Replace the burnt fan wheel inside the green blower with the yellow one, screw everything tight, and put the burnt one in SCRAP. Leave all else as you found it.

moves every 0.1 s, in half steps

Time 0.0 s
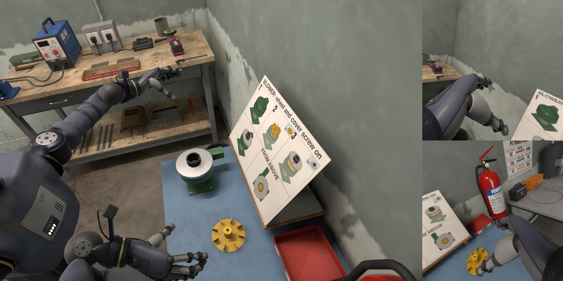C545 R465644307556560557573497431096t515488623i521606624m504606625r487607622l472604602e414644222 L453611436587549504485535408096t515512623i521394624m504394625r487393622l472396602e365636467

hold
B505500504
B518500514
B531501524
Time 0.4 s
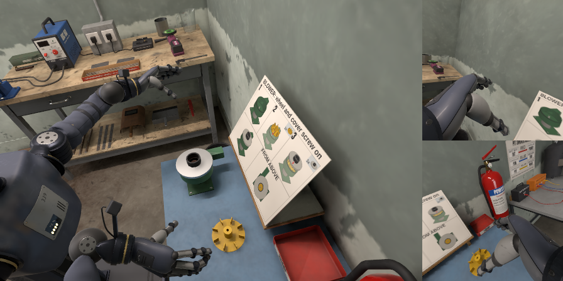C545 R469643310555560558574497433096t515488623i521606624m504606625r487607622l472604602e419644224 L454610439587548506487535407096t515512623i521394624m504394625r487393622l472396602e366636468

L509506504 B537501528
B531501523
L497498501 B516500511
L489492495
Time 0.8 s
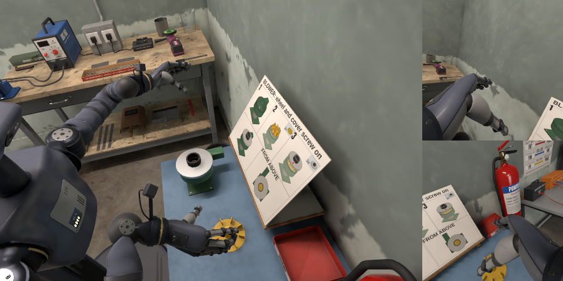C545 R483645320551561561578498437096t515488623i521606624m504606625r487607622l472604602e438644231 L461612448586549511492535407096t515512623i521394624m504394625r487393622l472396602e369636471

hold
hold
hold
hold
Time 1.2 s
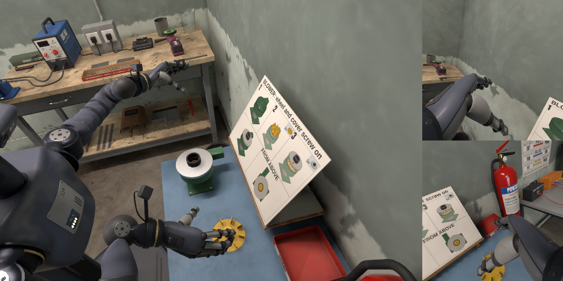C545 R482644319552560561578497437096t515488623i521606624m504606625r487607622l472604602e437644231 L460611447587549511492535407096t515512623i521394624m504394625r487393622l472396602e369636471

hold
hold
hold
hold
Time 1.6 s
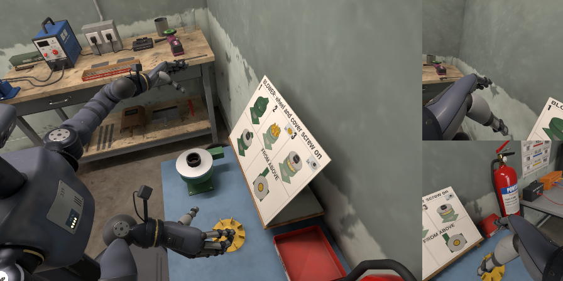C545 R481644319552560561578497437096t515488623i521606624m504606625r487607622l472604602e437644231 L459611447587549511492535407096t515512623i521394624m504394625r487393622l472396602e369636471

hold
Lr500501500
Li501500500m501500500r500518501l500505503
Li502500500r501547490l503533506
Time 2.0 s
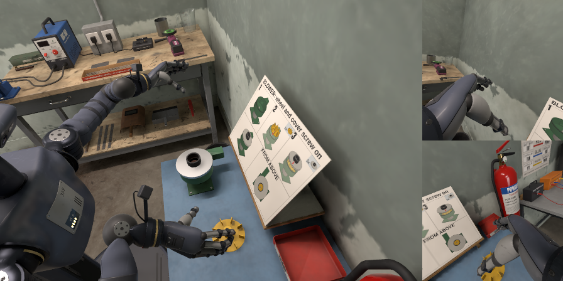C545 R481644319552560561578497437096t515488623i521606624m504606625r487607622l472604602e437644231 L459611447587549511492535407096t515512623i522395624m504394625r487405623l472399604e369636471

Li502500500m502500500r502563461l507560489
Lr502544450l507557460
Lr501518457l502529454
Lr501502480l501506472
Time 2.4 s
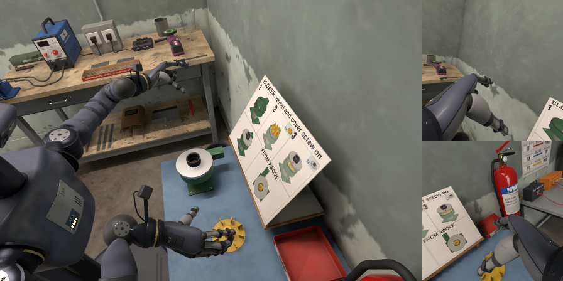C545 R482644319552560561578497437096t515488623i521606624m504606625r487607622l472604602e437644231 L459611447587549511492535407096t515512623i523394624m506394625r490460570l478462566e369636471

hold
L501500498502502501500t500497501i501506501m500503500r500500498l501500496
L507506483514508505500t500489501i501515501m500512500r500500499
L515514461530516513500t500489501i500514501m500512500
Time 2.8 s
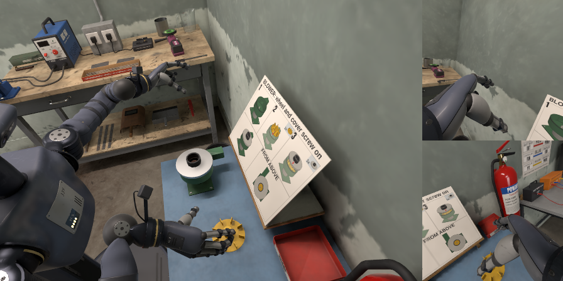C545 R481644319552560561578497437096t515488623i521606624m504606625r487607622l472604602e437644231 L460611446586550510489538408093t515508624i524402626m506398625r490460567l479461561e369636471

L527522436547528520500t500488500i500510500m500512500
L534528419559538527500t500496500m500505500
L534532412567546530500t500495500m500505500
L533534411569552534500t500493500i500503500r500500499l500500499
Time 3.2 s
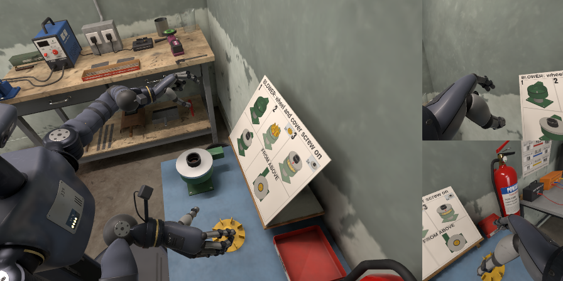C545 R482644319552560561578497437096t515488623i521606624m504606625r487607622l472604602e437644231 L467618428577563512454568443071t515497624i524412626m506410625r490460566l479461560e375637470

L525538418567558537500t500497500i500500499r500499500e504488501
L516540428561562538500t500495500i500502500m500503500r500500499
L508540440555566540500t500501500i500498500m500501500r500500501
L502542448551570543500
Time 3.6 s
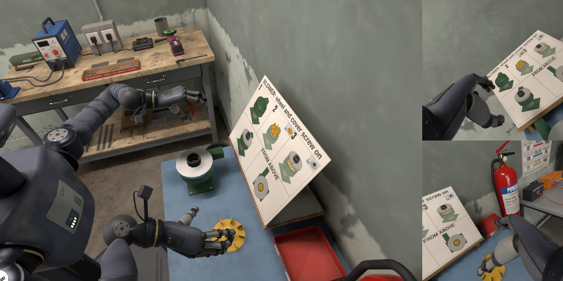C545 R481644319552560561578497437096t515488623i521606624m504606625r487607622l472604602e437644231 L470628413561578512421561504066t515493624i524412625m506413625r490460566l479461559e377635470

L497542452545574541500i500499500m500499500
L494542457540576540500
L490542462535578541500
L489542463529580542500
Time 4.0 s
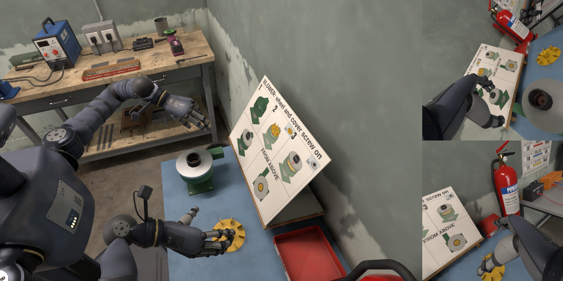C545 R481644319552560561578497437096t515488623i521606624m504606625r487607622l472604602e437644231 L468637404540591508426527562068t515494624i524412625m506412625r490460567l479461559e380632469

L488542465523582540500
L486544464519584540500
L487544466514584536500
L487540469509580533500
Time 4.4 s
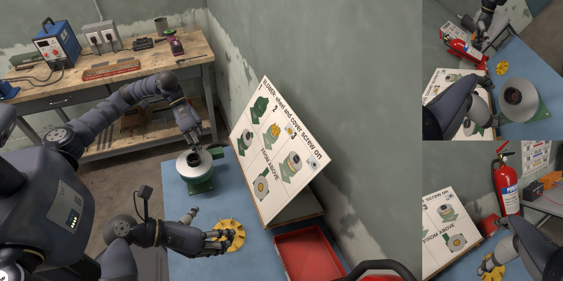C545 R482644319552560561578497437096t515488623i521606624m504606625r487607622l472604602e437644231 L464647396517599503472502596068t515494624i524412625m506412625r490460567l479461559e394633462

L490532476505564528500
L491526482502550521500
L493520485500538514500
L495516489499528512500e528502478
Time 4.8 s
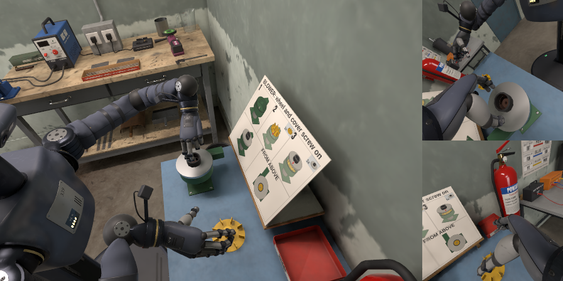C545 R482644319552560561578497437096t515488623i521606624m504606625r487607622l472604602e437644231 L462652392503600500507500600068t515494624i524412625m506412625r490460567l479461559e405636455

L497510493500518507500e516494487
L499504497501508503500e506498495
hold
hold
hold
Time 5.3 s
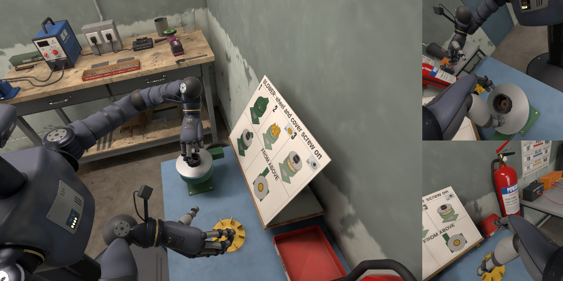C545 R482644319552560561578497437096t515488623i521606624m504606625r487607622l472604602e437644231 L462653392500600500513500599068t515494624i524412625m506412625r490460567l479461559e407636453

hold
L500502500500522500500t500498500i500501500m500501500r500500499
L498506499500546500500t500493500i500504500m500503500r500500498l500500499
L502510497502562501500t500497500i500501500m500501500r500500499l501500500
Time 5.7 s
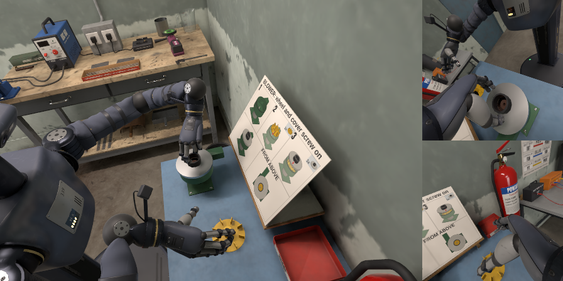C545 R481644319552560561578497437096t515488623i521606624m504606625r487607622l472604602e437644231 L462654392501600500534500594062t515491624i524414625m506413625r490460565l478461559e410636450

L502510497502568501500t500501500i500501500m500501500e542484456
L501510498500572500500r500500501l500500501e536466462
Re499498497 L500514500500572500500t500502500e531456463
L500522500500566500500e526460467
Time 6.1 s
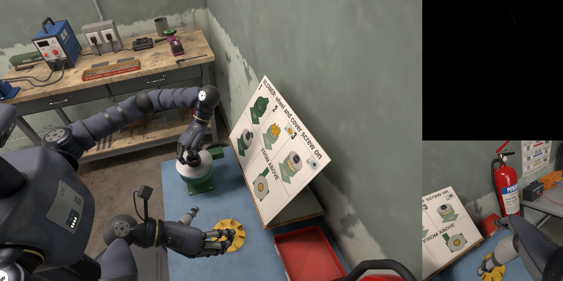C545 R481644319552560561578497437096t515488623i521606624m504606625r487607622l472604602e437644231 L462657391500600500576500565064t515493624i524414625m506414625r490460566l478461560e418630442

L501528498500556500500t500496500i500504500m500504500e519468472
L501528498500532500500t500492500r500500499l501500499e511480484
L500526500t500497500r500499500l501500500e503490495
L499514502500502500500t500491500i500509500m500509500r500499500
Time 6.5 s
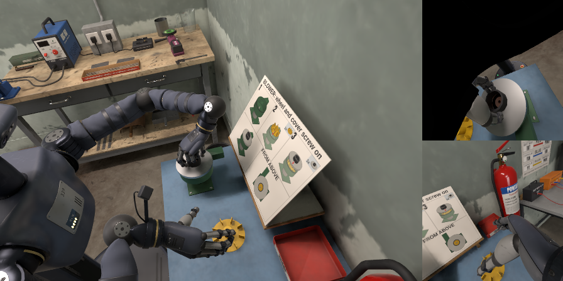C545 R482644319552560561578497437096t515488623i521606624m504606625r487607622l472604602e437644231 L462663391500600500588500548055t515487624i524418625m506418625r490460566l479461559e420626438

Lt500496500i500503500m500503500r499500500
Lt501484497i499508499m500507498r500500498l500499498
Lt502473494i499513498m500512497r500500497l500500497
L500500500t502468491i498516497m500515495
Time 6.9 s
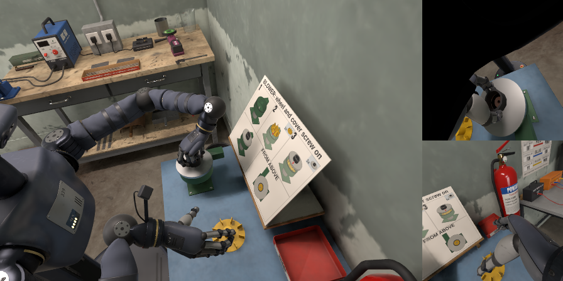C545 R482644319552560561578497437096t515488623i521606624m504606625r487607622l472604602e437644231 L462663391500600500588500548046t515482624i524421625m506421625r490459564l479461557e420626439

L500500500500492500500t502467491i498520497m500517496r500500497l501500497
L500500500501450498500i498520496m500518495r500500497e476482532
L500500500501406498500t503467490l501499498
L500500500500382500500t507467490r500500497l500499498
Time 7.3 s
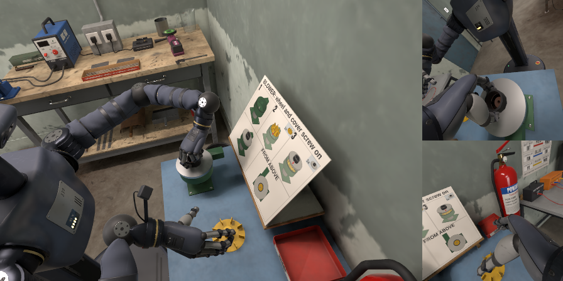C545 R481644319552560561578497437096t515488623i521606624m504606625r487607622l472604602e437644231 L462663391500600501559499581044t507481623i525423625m507423625r490460561l479460555e415624445

L502498501498376499500t513468491i497517497m499516496l500500498
L502498501498376499500t515470492i497515497m499515496r500499497l500500498
L500498500498380499500t512472493m499513497l500499498e412488563
L496500499498390499500t507473493i498515497m499511497r500499498
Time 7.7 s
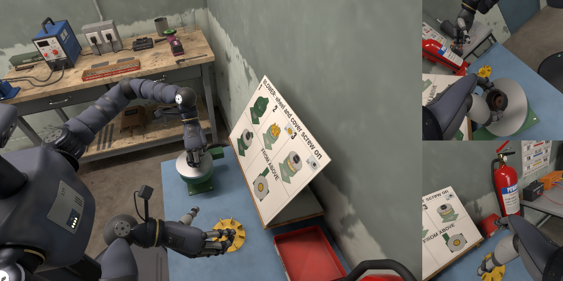C545 R482644319552560561578497437096t515488623i521606624m504606625r487607622l472604602e437644231 L463663392500600501474499597044t516483624i524422625m506425625r490459558l479459552e398624460

L495500497498400499500t504473494i498514498m500510498r500499498
L496500495498406499500t504474494m500509498l500499499e457474519
L496500495498410499500r499499499
L498500496500414500500
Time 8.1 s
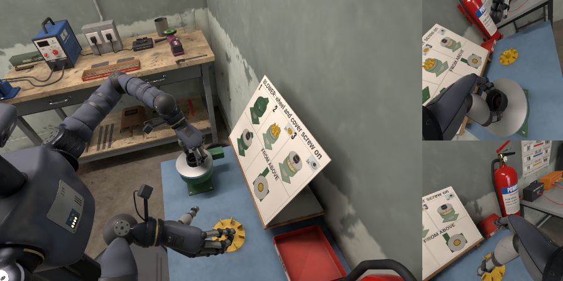C545 R481644320552560561578497437096t515488623i521606624m504606625r487607622l472604602e437644231 L462663392500600500419500559045t515483624i524422625m505424625r490458556l478458551e388619464

L499500494500412500500e508468489
L500500493500408500500e523454477
L500500493501406498500
L502500494503398499500
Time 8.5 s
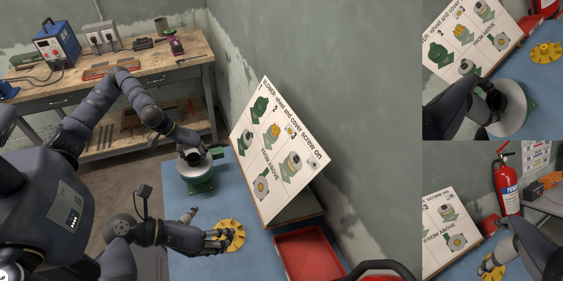C545 R481644320552560561578497437096t515488623i521606624m504606625r487607622l472604602e437644231 L462663392500600499400500495045t514483624i524423625m505424625r490458556l478458551e392611460

L502500494502388501500e578454430
L505500493502382501500
L506500495503378499500
L506500495504378501500e572450397
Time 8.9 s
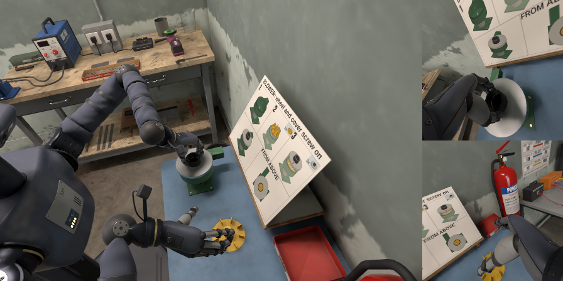C545 R481644319552560561578497437096t515488623i521606624m504606625r487607622l472604602e437644231 L461663391500600498439499421045t513483624i524423625m505424625r490458556l478458551e408604446

L506500495503378502500t507478495i499510498m501507498r500499500e549420383
L507500497503378502500t503492499i500504499m500503499e532420384
L507498497503382499500t500501500i500499500m500499500r500501500e527454405
L507498500503420499500t501502500i500498500m500499500r500501500e516476438
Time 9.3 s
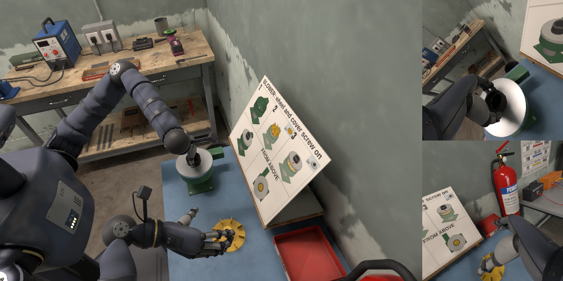C545 R481644319552560561578497437096t515488623i521606624m504606625r487607622l472604602e437644231 L462663391501600500519500402048t511484624i524421625m505422625r490458556l478458551e416590424

L506496502502464501500t502504500i500497500m500498500
Lt501504500i500497500m500498500e500490486
L498498499500498500500t501509500i500492500m501492500r500502502l500501501
Lt501507500i500495500r500501506l501502505
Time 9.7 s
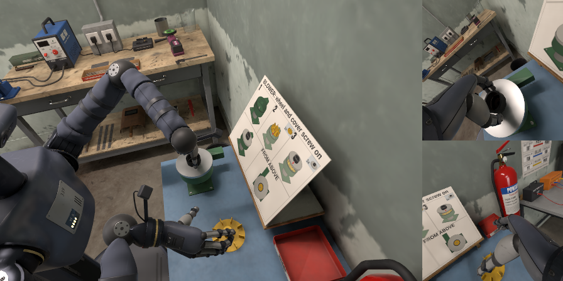C545 R481644319552560561578497437096t515488623i521606624m504606625r487607622l472604602e437644231 L462662391500600500527500404061t513491624i524415625m505416625r490459557l478459551e417588420

Lt502504500m501495500r500501506l500502504
Ll501502504
L500496500500508500500t501499500r500500502l500501504
L500492500500518500500r500500502l501500504
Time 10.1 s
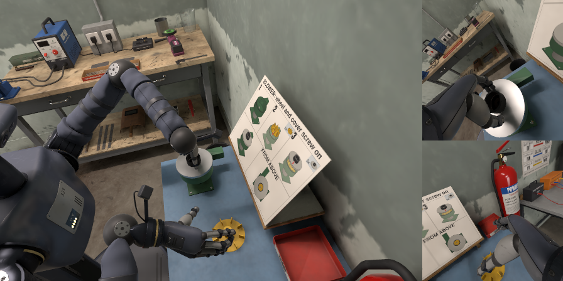C545 R482644319552560561578497437096t515488623i521606624m504606625r487607622l472604602e437644231 L462662391500600500523500403065t515493624i524414625m506413625r490460563l478461557e417588420

L500492500500548500500r500500502
L499494502500582500500r500500502
L497496501500606500500r500500502e454486558
L497496501500616500500
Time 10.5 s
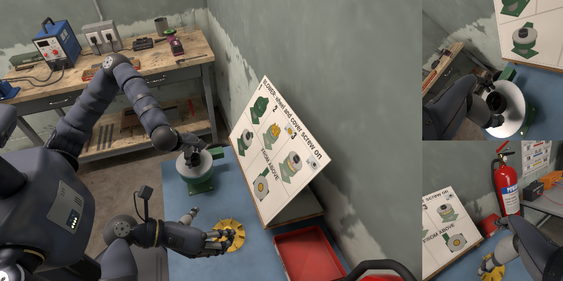C545 R482644319552560561578497437096t515488623i521606624m504606625r487607622l472604602e437644231 L462661391500600500462500408064t515493624i524414625m506413625r490460565l479461559e410585428

L497498501500620500500e438510589
L500500500500620500500
L500500500498620499500e429542599
L499500502498616499500
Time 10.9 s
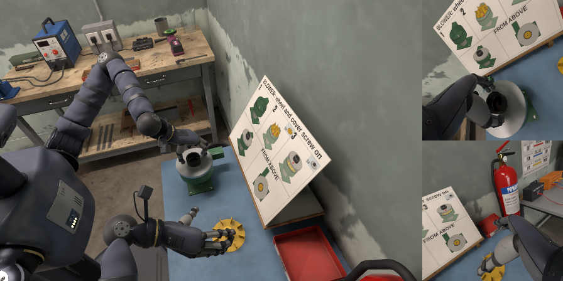C545 R482644319552560561578497437096t515488623i521606624m504606625r487607622l472604602e437644231 L462661391499600500404499471064t515493624i524414625m506413625r490460566l479461559e397590447

L499500502498604499500
L499500502498592499500e453548553
L500500500498586499500
L500500500498582499500
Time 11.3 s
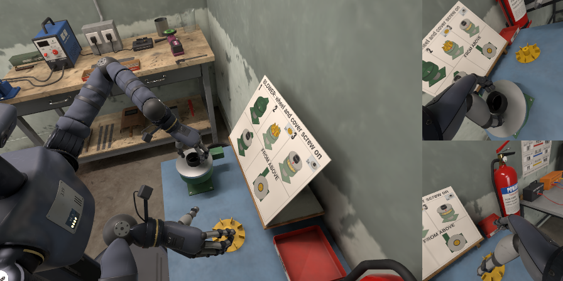C545 R482644319552560561578497437096t515488623i521606624m504606625r487607622l472604602e437644231 L462661391500600501408500538064t515493624i524414625m506413625r490460566l479461559e386601459

L502500501499580502500e500562524
L503500502499580502500
L501502503499584502500
L500500500498588499500
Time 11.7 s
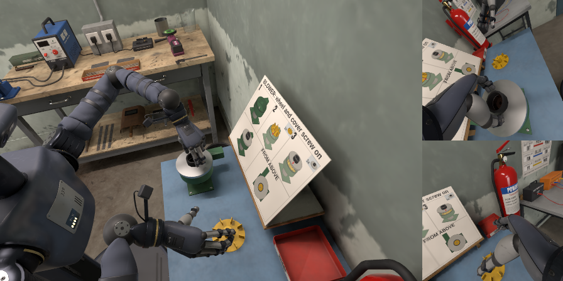C545 R482644319552560561578497437096t515488623i521606624m504606625r487607622l472604602e437644231 L462661391500600501445499584064t515493624i524414625m506413625r490460566l479461559e388612462

L500500500500594500500
L500502500500606500500
L501502498500616500500e583516448
L501504498500622500500
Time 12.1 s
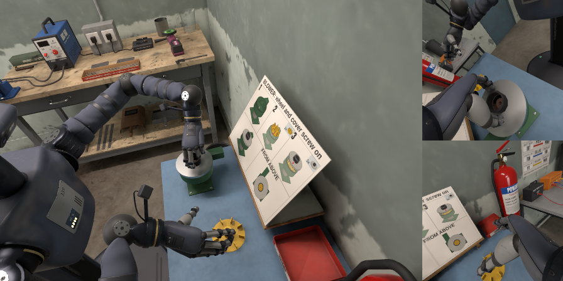C545 R482644319552560561578497437096t515488623i521606624m504606625r487607622l472604602e437644231 L462661391501600500521500598064t515493624i524414625m506413625r490460566l479461559e401618456

L498504499500620500500e585508427
L498508499502614501500
L500508500502598501500t500494500i500506500m500506500e560500432
L500508500502564501500t500488500i500512500m500512500
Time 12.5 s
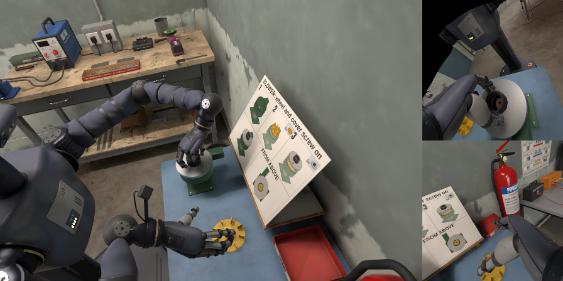C545 R482644319552560561578497437096t515488623i521606624m504606625r487607622l472604602e437644231 L462662391500600499583501556058t515490624i524417625m506416625r490460566l479461559e417619442

L499504502503534499500t500488500i500512500m500512500
L499502502503514499500t500497500i500501500m500501500
Lt501491499i499502500m500500499r500500498l500500499
Lt501482497i499506499m500504498r500500497l500500497
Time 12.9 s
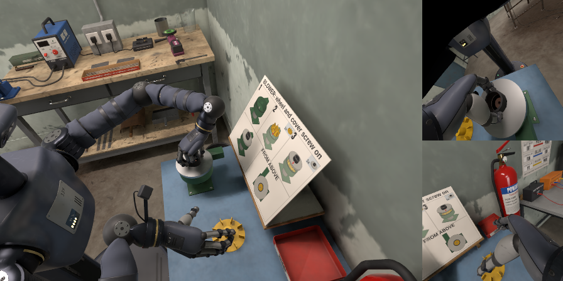C545 R482644319552560561578497437096t515488623i521606624m504606625r487607622l472604602e437644231 L462663391500600500588500548048t515485624i524422625m506422625r490460565l479461559e419619439

Lt502479497i499509499m500508498
L498500499501486498500t502478496i499512498m500510498r500500497
L498500499501442498500t502478496i499513498m500511498r500500497l501499498
L497500501500400500500i499512498m500510498l501499498e444496566
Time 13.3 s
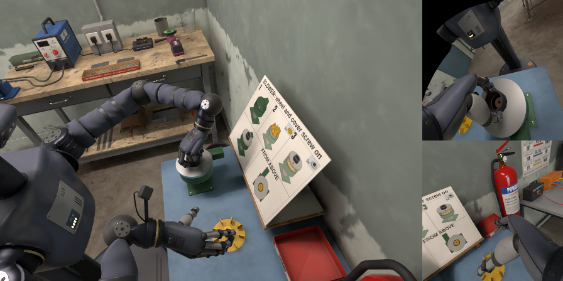C545 R482644319552560561578497437096t515488623i521606624m504606625r487607622l472604602e437644231 L462663391500600501571499570046t514484624i524423625m506424625r490460561l479460556e417620442

L499500502500380500500m500509498r500500497l501499498
L499500502500378500500l500500498e416490575
L499500502498378499500r500499497l500500498
L499500502498382499500
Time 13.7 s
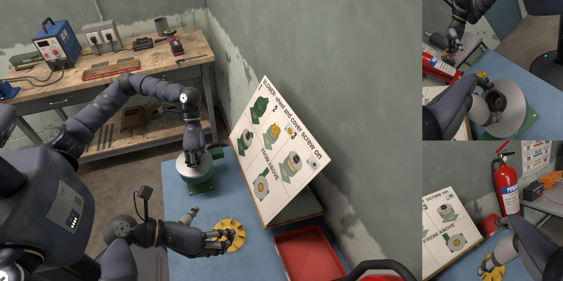C545 R482644319552560561578497437096t515488623i521606624m504606625r487607622l472604602e437644231 L462663391500600501491499600046t513484624i524423625m506423625r490459558l479460553e400618457

L497498501498392499500t504477496r500499498l500499498e428470537
L498498499498404499500
L498500499498410499500e457456509
L498500499500416500500t505477495r500499499l500499499
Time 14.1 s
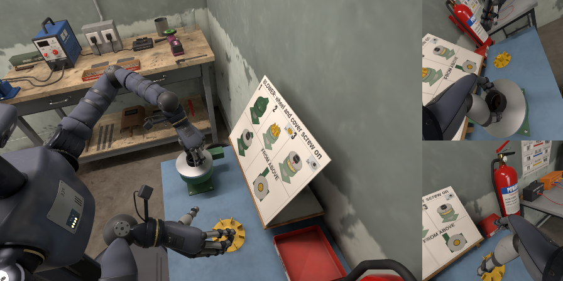C545 R482644319552560561578497437096t515488623i521606624m504606625r487607622l472604602e437644231 L462662391499600500429500570046t513484624i524423625m506423625r490459557l478459551e388611462

L498498499501418498500
L498500499501418498500
L498500499500416500500e520478482
L499500497502416501500t506478496r499499500
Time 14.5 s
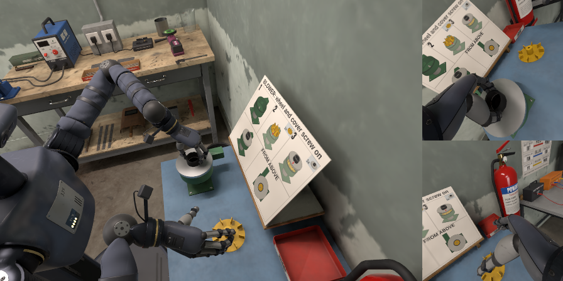C545 R482644319552560561578497437096t515488623i521606624m504606625r487607622l472604602e437644231 L462662391499600499402500517046t514483624i524423625m506423625r490458556l478458551e387604460

L499500497502410501500
L499500497503398499500
L499500497503388499500e573448417
L499500497502382501500
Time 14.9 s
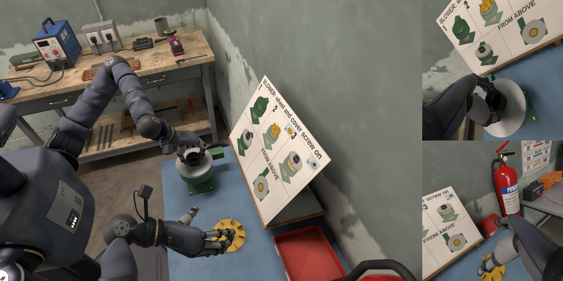C545 R481644319552560561578497437096t515488623i521606624m504606625r487607622l472604602e437644231 L461662391500600499416499445046t515483624i524422625m506423625r490457556l478458551e399596449

L501498498502380501500e574466400
L501500498502378501500
L501500498502378501500t502488498i499507499m500505499e560492410
L501500498503378502500t500499500i500501500m500501500e544484412
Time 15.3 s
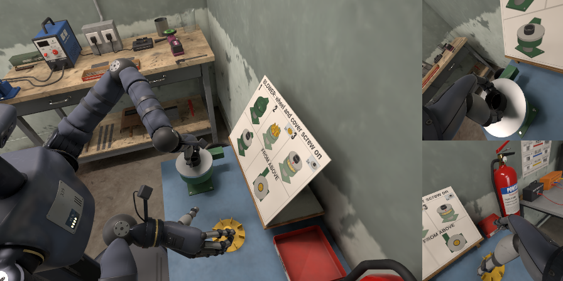C545 R481644319552560561578497437096t515488623i521606624m504606625r487607622l472604602e437644231 L461662391500600499490499401047t515484624i524422625m506423625r490457556l478458551e413591431

L501498498503400502500t500501500i500498500m500499500e527478426
L501496498502442501500t500502500i500497500m500497500e510480454
L500496500500478500500t501503500i500496500m500496500
Lt501508500i500493500m500493500r500501502l500501501
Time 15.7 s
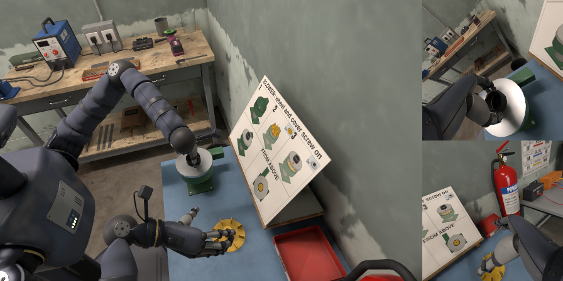C545 R482644319552560561578497437096t515488623i521606624m504606625r487607622l472604602e437644231 L461662391500600500527500404054t515487624i524418625m506419625r490457556l478458551e416588420

Ll500502504
Lr500502506l501502506
Lt500501500i499499500r500501504l501501504
L500498500500504500500
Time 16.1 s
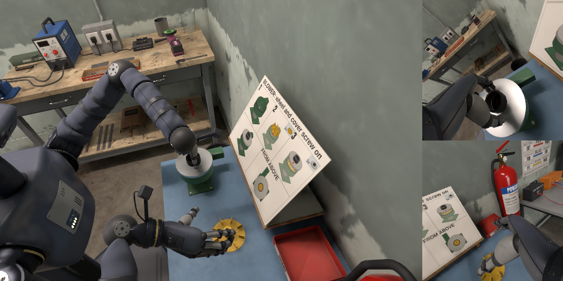C545 R482644319552560561578497437096t515488623i521606624m504606625r487607622l472604602e437644231 L462662391500600500527500404065t515493624i524413625m506414625r490459561l478460556e416588420

L500496500500510500500r500500502l500500502
L500494500500532500500e487488508
L500494500500566500500r500500502
L499494502500596500500r500500502l501500501
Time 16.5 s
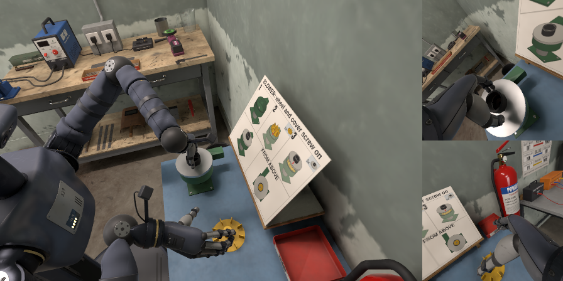C545 R482644319552560561578497437096t515488623i521606624m504606625r487607622l472604602e437644231 L462661391500600500492500400064t515493624i523413625m506414625r490459563l478460558e414586423

L499496502500612500500r500500502l501500501e450492568
L499498502500618500500r500500502
L498498499500620500500l500501501e435518596
L498500499498620499500
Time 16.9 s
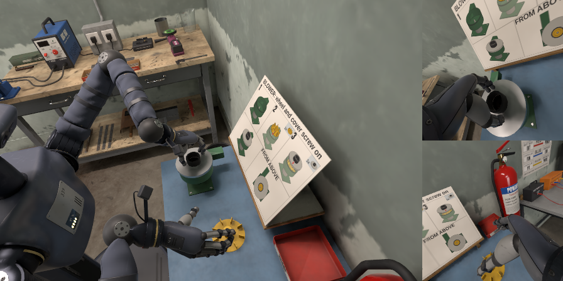C545 R482644319552560561578497437096t515488623i521606624m504606625r487607622l472604602e437644231 L462660391499600500419500442064t515493624i523413625m506414625r490459566l479461559e402587439

L500500500498618499500e427548598
L499500502498612499500
L499500502498598499500
L502500501498588499500e461546546
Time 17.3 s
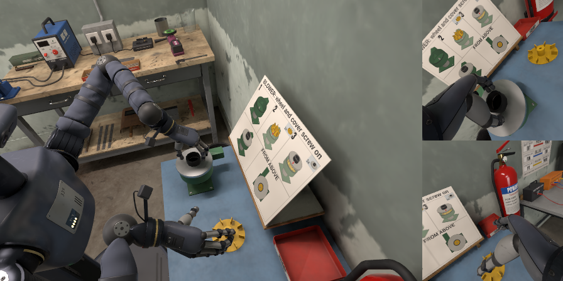C545 R481644319552560561578497437096t515488623i521606624m504606625r487607622l472604602e437644231 L461660391500600501401500516064t515493624i523413625m506414625r490459566l478461560e389598457

L502500501498584499500
L502500501497580501500e491552528
L502500501499580502500e507564522
L501502503499582502500
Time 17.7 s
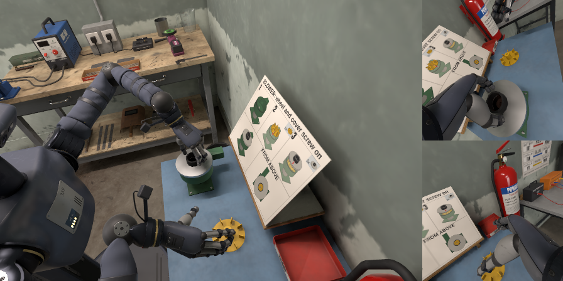C545 R481644319552560561578497437096t515488623i521606624m504606625r487607622l472604602e437644231 L462660391500600501422500563064t515493624i523413625m506414625r490459566l478461560e386608462

L502502501500586500500
L502500501500590500500
L500500500500600500500
L500500500500612500500e573520458
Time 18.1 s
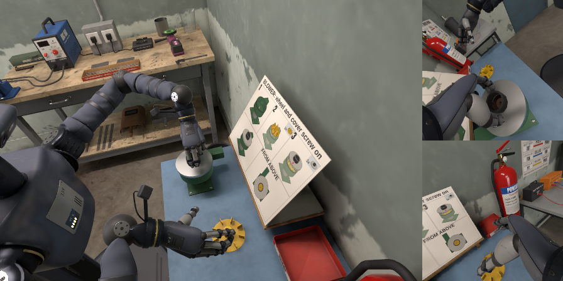C545 R481644319552560561578497437096t515488623i521606624m504606625r487607622l472604602e437644231 L461660391500600501488499599064t515493624i523413625m506414625r490459566l478461560e395616460

L501502498500620500500
L501504498500622500500e588508430
L499508497501616503500
L500508500502608501500t500498500i500502500m500502500e569500426
